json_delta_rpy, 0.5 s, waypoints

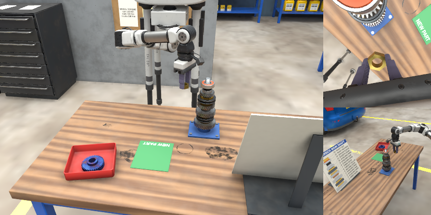R 702 147 205, 0 0 -100, 90 -45 0, 35. Base. Camera 1751 242 726, -84 -16 -52, -18 98 -2

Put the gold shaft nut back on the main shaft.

{"arm": {"position": {"x": 21.6, "y": 38.5, "z": 80.0}, "rotation": {"roll": -0.2, "pitch": 0.4, "yaw": 53.9}, "grip": 0.00}, "base": {"forward": -0.1, "left": 0.1, "turn_left": 0.0}}
